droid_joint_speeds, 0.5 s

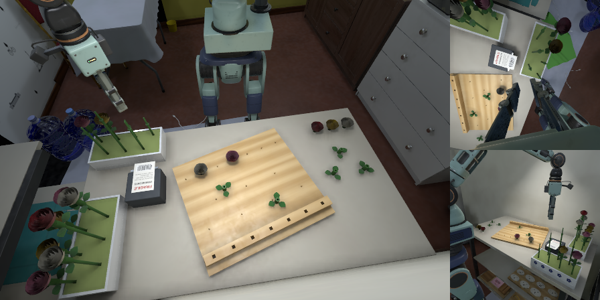R joints 13 36 -37 84 22 67 -2, 466 -333 1113, 0 -1 -100, -78 -63 1, 30. Torso joints 450. Base. Camera 904 -18 1524, -53 -3 -85, 2 100 -5

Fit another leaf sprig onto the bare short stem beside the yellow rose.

[-0.44, 0.04, 0.02, 0.22, 0.07, -0.25, 0.41, 0.78, 0.001, 0.000, 0.000, 0.000]
